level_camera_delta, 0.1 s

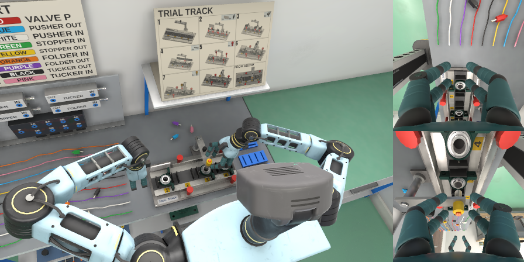R 224 978 479, -43 89 -15, 33 0 -95, 40, tips 18 -28 131, 19 28 132, -19 28 131, -19 -28 131. L -72 958 373, 0 100 0, -32 0 95, 27, tips 19 21 131, 19 -22 131, -19 -21 131, -19 21 131. Base. Camera 1107, 13 84 52, 99 -15 0

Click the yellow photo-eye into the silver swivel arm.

R499488499503500490501t500500500i500500500m500500500r500500500 L500500500500500500499i500500500m500500500r500500500 B500500500
